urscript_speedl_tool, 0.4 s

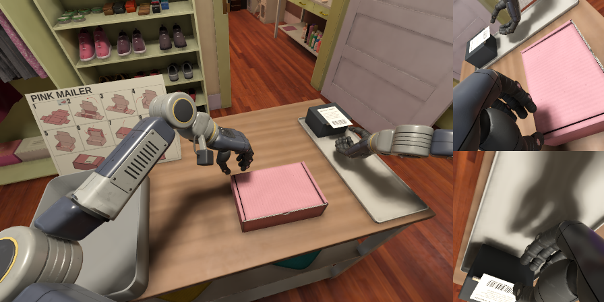R 397 501 523, -7 17 98, -8 98 -17, 24, tips 15 27 125, 21 66 125, 4 66 125, -13 67 121, -28 69 109. L 1 434 342, 0 100 0, -94 0 -35, 26, tips 15 -27 124, 21 -67 125, 4 -67 125, -13 -68 121, -28 -70 109. Base. Camera 584, -4 73 68, 100 5 0

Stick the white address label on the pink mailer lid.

speedl(in_tool([0.024, 0.004, 0.036, 0.13, -0.12, -0.20]), a=5) # right
rq_move(192) # right
set_thumb([0.000, 0.000, 0.000]) # right
set_index([0.000, 0.000, 0.000]) # right
set_middle([0.000, 0.000, 0.000]) # right
set_ring([0.000, 0.000, 0.000]) # right
set_little([0.000, 0.000, 0.000]) # right
speedl(in_tool([0.000, 0.000, 0.000, 0.00, 0.00, 0.00]), a=5) # left
rq_move(186) # left
set_thumb([0.000, 0.000, 0.000]) # left
set_index([0.000, 0.000, 0.000]) # left
set_middle([0.000, 0.000, 0.000]) # left
set_ring([0.000, 0.000, 0.000]) # left
set_little([0.000, 0.000, 0.000]) # left
set_base([0.000, 0.000, 0.000])
